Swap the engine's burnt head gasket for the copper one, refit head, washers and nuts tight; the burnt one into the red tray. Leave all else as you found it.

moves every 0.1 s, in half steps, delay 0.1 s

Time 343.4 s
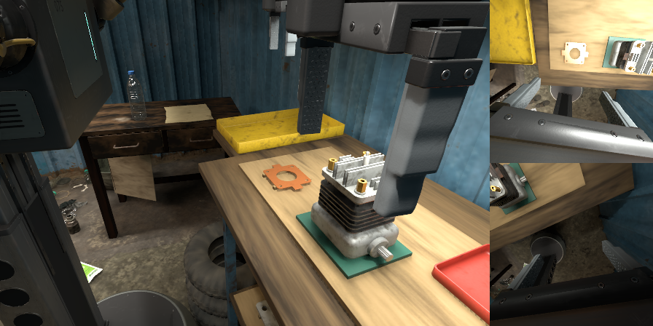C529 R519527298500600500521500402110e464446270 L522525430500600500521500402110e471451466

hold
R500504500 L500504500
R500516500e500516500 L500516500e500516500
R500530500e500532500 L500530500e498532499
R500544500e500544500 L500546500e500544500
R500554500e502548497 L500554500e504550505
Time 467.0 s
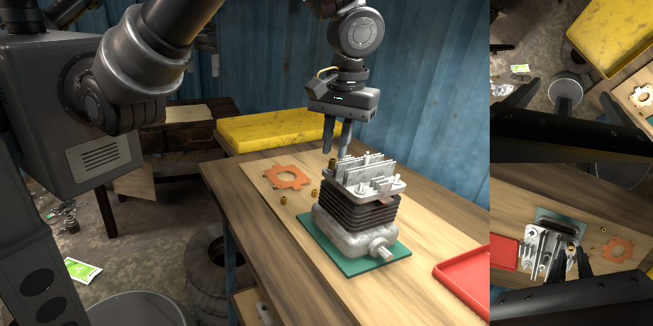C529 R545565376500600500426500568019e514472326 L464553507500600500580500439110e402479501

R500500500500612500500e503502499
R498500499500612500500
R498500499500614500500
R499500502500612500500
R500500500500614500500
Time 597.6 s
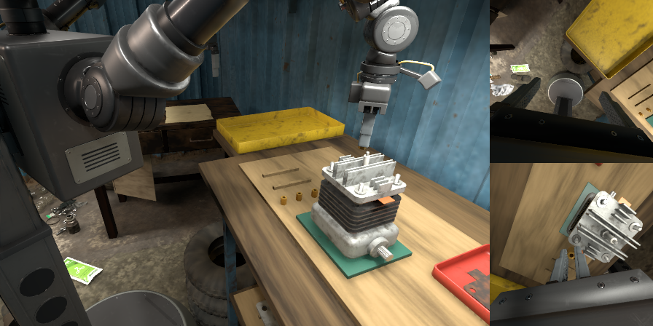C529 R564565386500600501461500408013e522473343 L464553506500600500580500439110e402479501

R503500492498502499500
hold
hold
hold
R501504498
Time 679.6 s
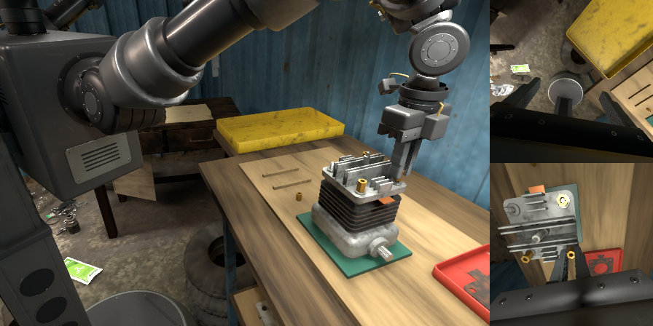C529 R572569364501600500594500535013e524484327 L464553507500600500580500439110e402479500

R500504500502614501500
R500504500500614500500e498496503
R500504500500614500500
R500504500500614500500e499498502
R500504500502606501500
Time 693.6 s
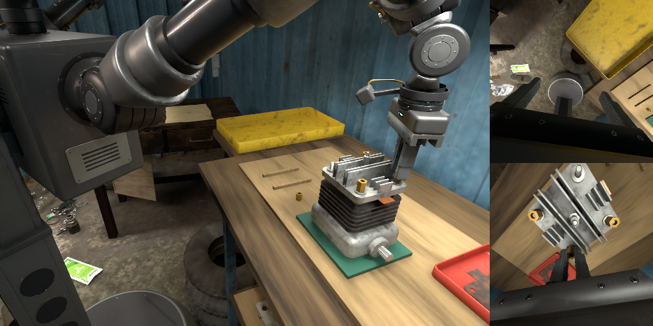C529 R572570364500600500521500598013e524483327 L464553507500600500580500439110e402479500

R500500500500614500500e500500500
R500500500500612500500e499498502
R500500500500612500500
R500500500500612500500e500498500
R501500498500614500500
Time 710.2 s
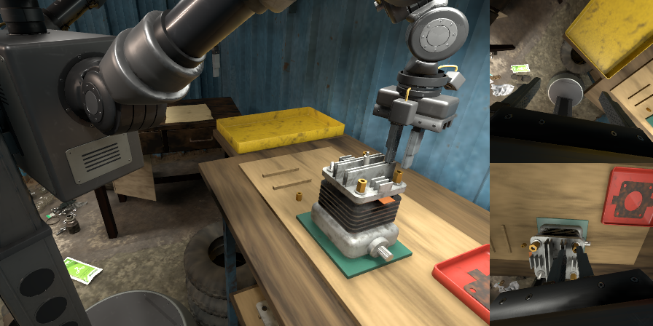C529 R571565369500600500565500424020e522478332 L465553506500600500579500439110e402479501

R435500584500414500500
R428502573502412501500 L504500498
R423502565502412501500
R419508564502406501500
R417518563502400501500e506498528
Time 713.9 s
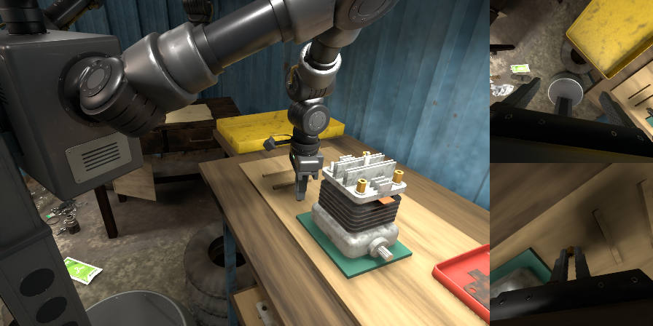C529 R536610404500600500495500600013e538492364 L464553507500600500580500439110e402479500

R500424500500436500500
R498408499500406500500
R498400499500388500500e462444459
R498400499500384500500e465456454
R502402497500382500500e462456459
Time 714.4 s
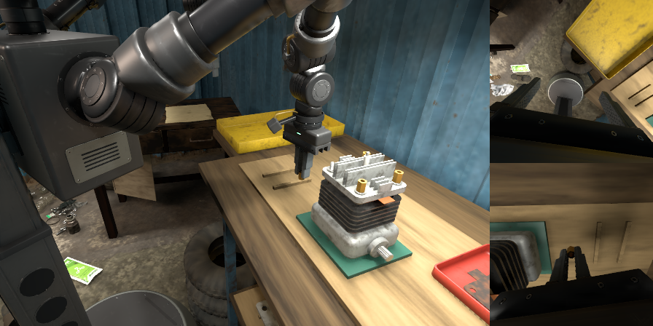C529 R536591404500600500437500578013e531480356 L464553507500600500580500439110e402479500

R505410489498382499500e465466459
R507424478498384499500e473482452
R510438466499384502500e476488449
R517454447499384502500
R522470431498384499500
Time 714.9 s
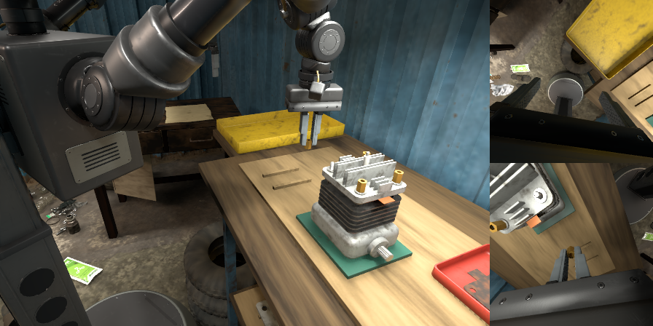C529 R538569399500600500401500483013e522472343 L464553507500600500580500439110e402479500

R526484419498382499500
R526492415498386499500
R524498425498408499500
R519500444498432499500
R510502469497462501500
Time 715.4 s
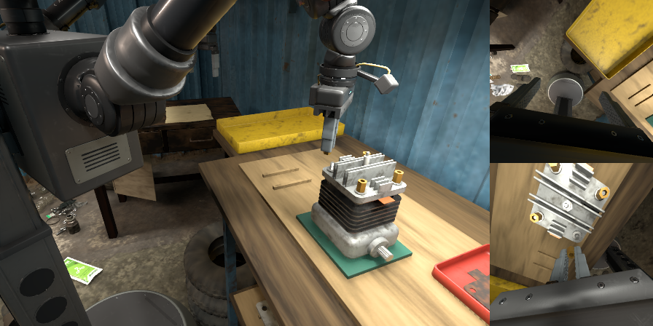C529 R544564380500600501458501409013e516474327 L464553507500600500580500439110e402479500

hold
hold
hold
hold
hold
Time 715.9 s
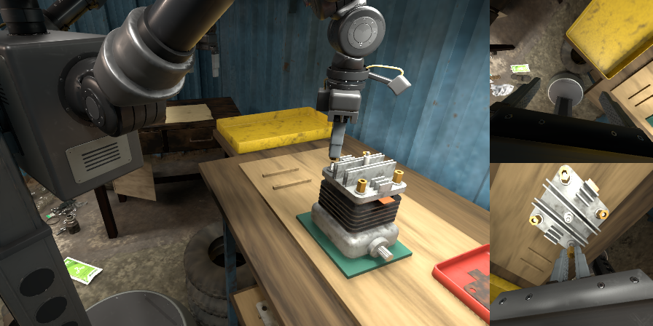C529 R545565376500600500474500403013e515474325 L464553507500600500580500439110e402479500

R499506502
R499512502
R499516502
R500516500503500499500
R500516500
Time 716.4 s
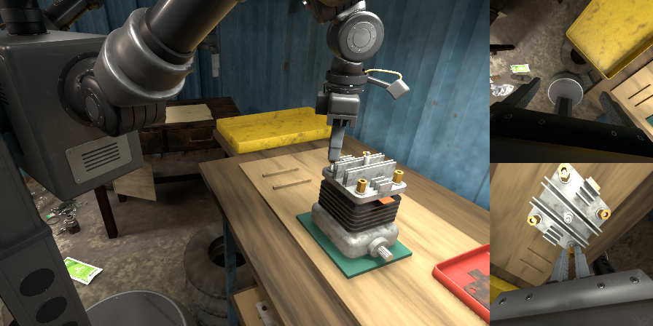C529 R545567376500600500474500403013e516475325 L464553507500600500580500439110e402479500

R500514500500508500500
R500508500500544500500
R500504500500584500500
R500504500500608500500
R500504500500614500500
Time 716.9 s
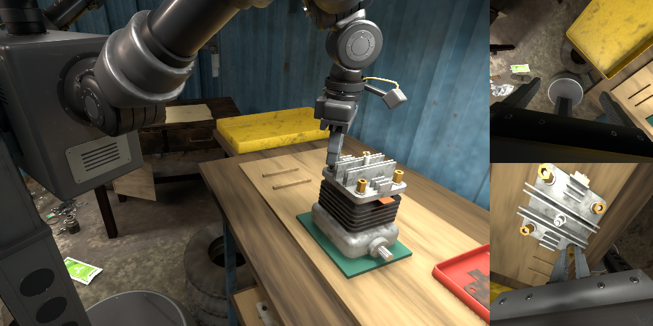C529 R545569376500600500447500415013e518477324 L464553507500600500580500439110e402479500

R500504500500614500500
R500504500500614500500
R500504500502614501500
R500504500502616501500
R500504500500614500500
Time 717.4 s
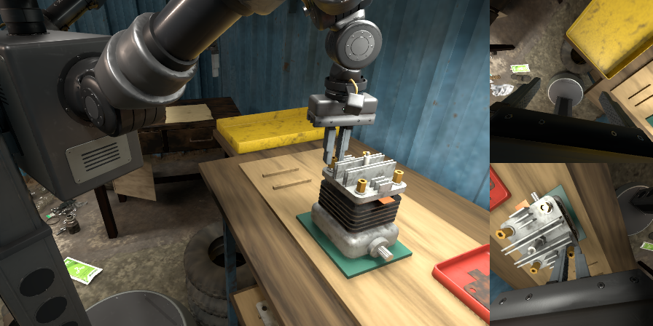C529 R545569376500600500400500499013e519479323 L464553507500600500580500439110e402479500

R500504500500614500500
R500504500502614501500
R500504500502614501500
R500504500502614501500
R500504500499614502500
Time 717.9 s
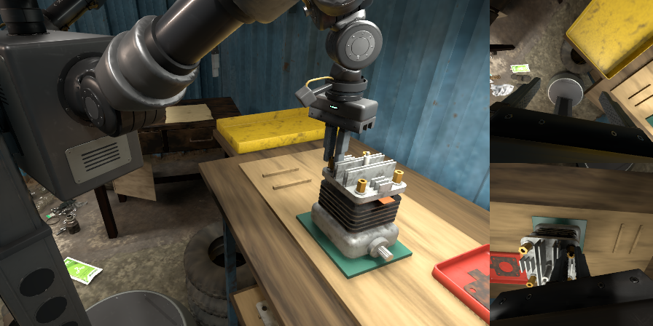C529 R545569376501600500446500584013e520481322 L464553507500600500580500439110e402479500

R500504500499614502500
R500504500502614501500
R500504500502614501500e493488503
R500504500502614501500
R500504500500614500500
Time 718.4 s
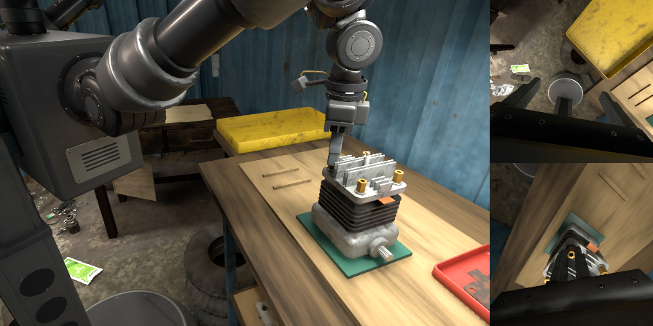C529 R545569376500600501543499590013e520482322 L464553507500600500580500439110e402479500

R500504500499614502500
R499504502502614501500
R499504502502614501500
R499504502502612501500
R500504500502614501500
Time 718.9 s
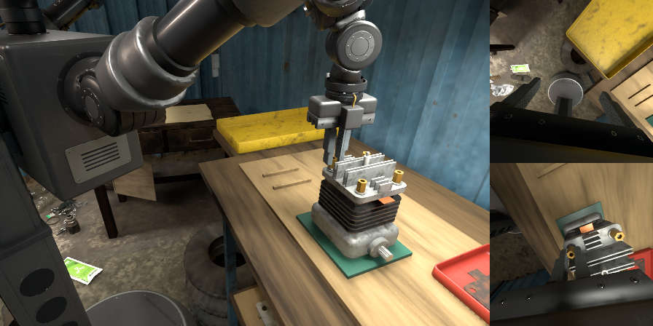C529 R545569376501600500599499512013e520482322 L464553507500600500579500439110e402479501

R500504500502614501500e494488506
R500504500502608501500
R502504501500570500500
hold
hold
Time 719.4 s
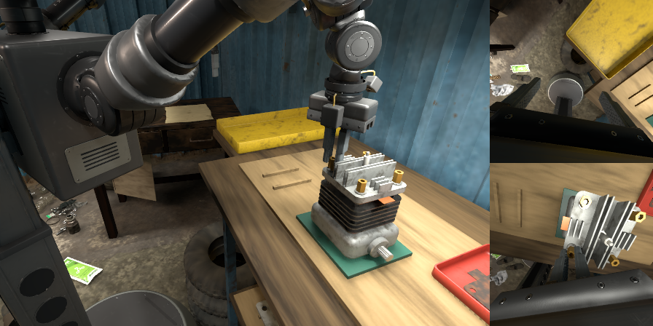C529 R545569376501600500572500431013e520481322 L464553507500600500580500439110e402479501

hold
R502504501500500500510
R502504501500500500506
hold
hold
R501490498
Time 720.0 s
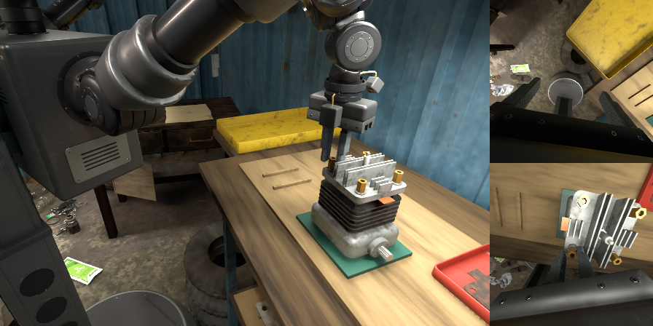C529 R545570376500600500571500429019e520481322 L464553507500600500580500439110e402479501

R498470499
R498466499500476500500
R498478499500434500500e485478505
R498494499500402500500
R500500500500390500500
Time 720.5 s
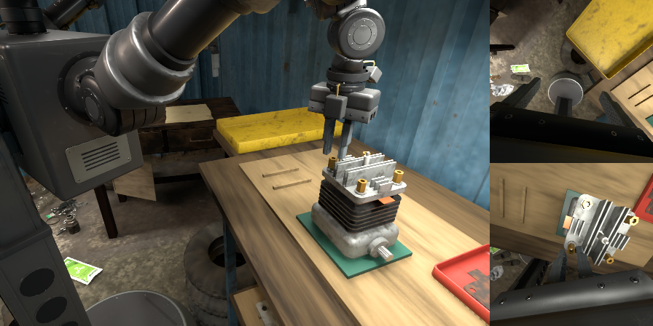C529 R545565376500600501584500446019e517478322 L464553507500600500580500439110e402479501

R502502501500388500500
R500500500498388499500
R498498499498386499500
R498498499500386500500
R500500500500388500500
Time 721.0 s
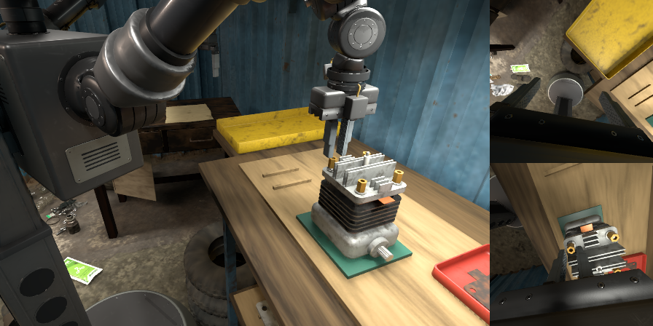C529 R545565376500600500591500541019e516475324 L464553507500600500580500439110e402479501

R500500500501388498500
R500500500501388498500
R499500502500388500500
R499500502500388500500
R500500500500386500500
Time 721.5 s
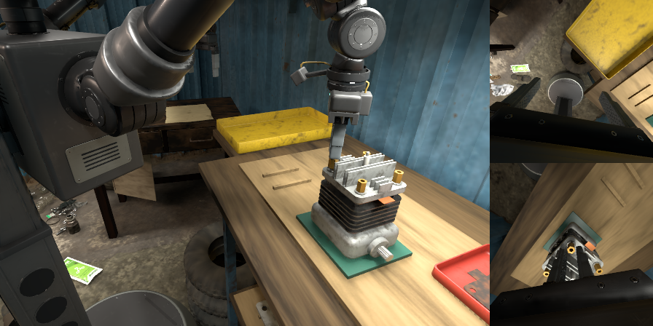C529 R545565376500600500515500599019e515474325 L464553507500600500580500439110e402479501

R500500500501388498500e490488505
R500500500501386498500
R498498499500386500500
R498498499500388500500
R500500500500388500500
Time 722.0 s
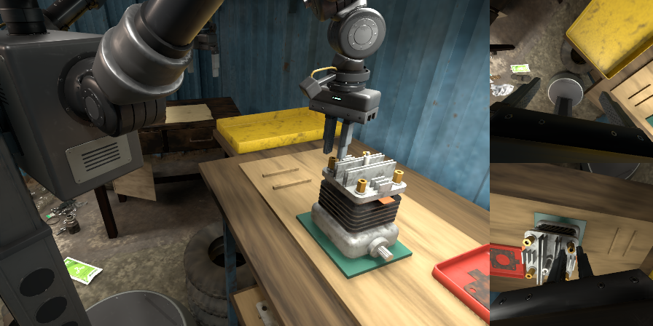C529 R545565376500600500424500565019e513471326 L464553507500600500580500439110e402479500

R500500500501388498500
R500500500500388500500
R500498500500388500500
R500500500500388500500
R500500500501388498500e504508493
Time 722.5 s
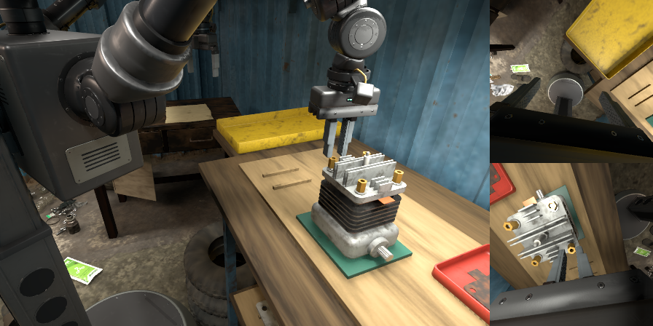C529 R545565376500600500405500470019e512469328 L464553507500600500580500439110e402479500

R498500499501388498500
R500500500500388500500
R500508500498412499500
R499524502498454499500
R497528501500486500500
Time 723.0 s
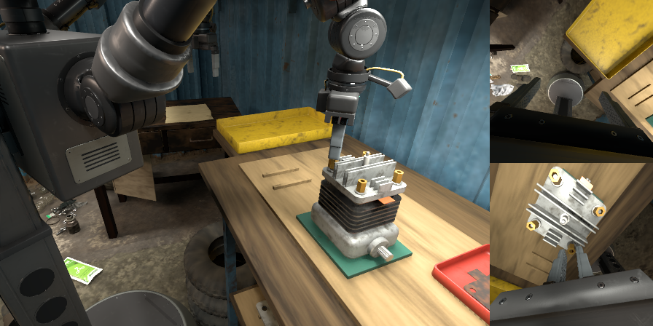C529 R545566376500600500468500405019e512469328 L464553507500600500580500439110e402479501

R500518500
hold
hold
R500498500500500500481
R500498500
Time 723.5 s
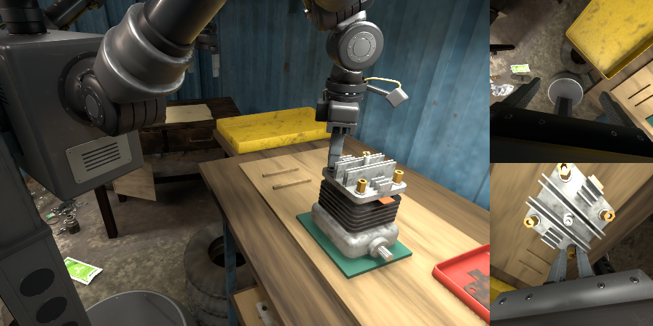C529 R545570376500600501474500403019e514471328 L464553507500600500580500439110e402479501

hold
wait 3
R500500500
hold
hold
R500500500500546500500
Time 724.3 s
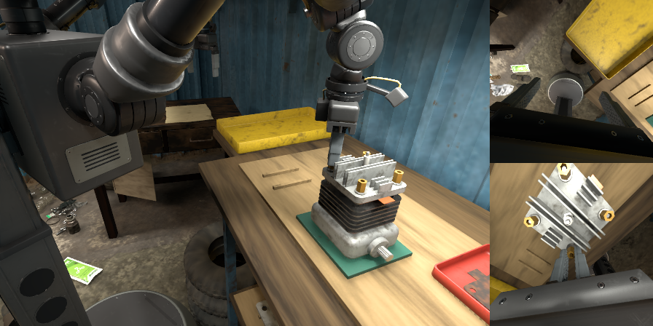C529 R545569376500600500474500403013e514471328 L464553507500600500580500439110e402479501

R500500500500590500500
R500500500500612500500
R500500500500610500500
R500500500500612500500
R500500500500612500500
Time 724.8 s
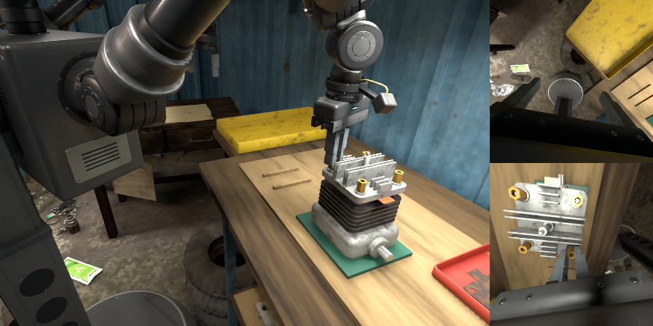C529 R545569376500600500418500443013e515473327 L464553507500600500580500439110e402479501

R500500500500612500500
R500500500500614500500
R500500500500614500500
R500500500500612500500
R500500500500614500500
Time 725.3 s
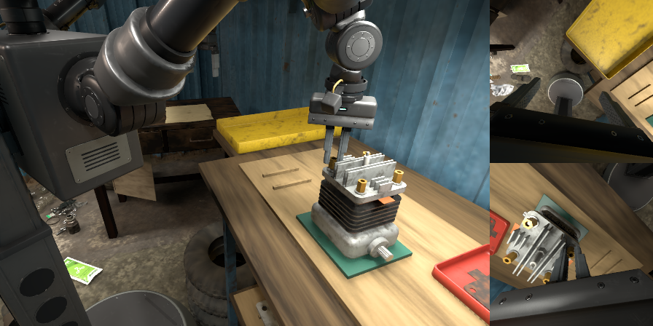C529 R545569376500600500408500539013e517475325 L464553507500600500580500439110e402479501

R500500500502614501500
R500500500502612501500
R500500500500614500500
R500500500500614500500
R500500500500614500500
